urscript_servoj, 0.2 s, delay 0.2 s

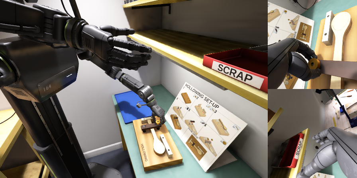R joints 143 40 -120 134 -134 69 22, 514 -78 646, 74 65 -16, 59 -75 -29, 81, tips 13 -10 103, 18 89 104, 3 90 105, -11 90 102, -24 88 86. L joints 12 42 -35 92 35 -45 11, 491 250 101, -1 2 -100, -94 34 2, 23, tips 12 -21 104, 20 -56 105, 5 -58 105, -8 -34 54, -17 -33 48. Torso joints 921. Base. Camera 619 -371 703, -34 80 -49, 93 35 -8
servoj([2.4877, 0.7010, -2.0995, 2.3354, -2.3313, 1.2002, 0.3892]) # right
rq_move(0) # right
set_thumb([0.013, -0.010, 0.103]) # right
set_index([0.018, 0.089, 0.104]) # right
set_middle([0.003, 0.090, 0.105]) # right
set_ring([-0.011, 0.090, 0.102]) # right
set_little([-0.024, 0.088, 0.086]) # right
servoj([0.2162, 0.7311, -0.6119, 1.6091, 0.6038, -0.7803, 0.1924]) # left
rq_move(181) # left
set_thumb([0.012, -0.021, 0.104]) # left
set_index([0.020, -0.056, 0.105]) # left
set_middle([0.005, -0.058, 0.105]) # left
set_ring([-0.008, -0.034, 0.054]) # left
set_little([-0.017, -0.033, 0.048]) # left
set_torso([0.921])
set_base([0.000, 0.000, 0.0000])

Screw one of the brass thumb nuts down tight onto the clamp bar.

servoj([2.4881, 0.6974, -2.0979, 2.3342, -2.3287, 1.2019, 0.3898]) # right
servoj([0.5568, 0.7360, -0.8372, 1.1797, 1.6169, -1.0457, -1.3971]) # left
rq_move(229) # left
set_thumb([0.014, -0.032, 0.101]) # left
set_index([0.019, -0.052, 0.104]) # left
set_middle([0.005, -0.053, 0.103]) # left
set_ring([-0.008, -0.034, 0.051]) # left
set_little([-0.017, -0.033, 0.045]) # left
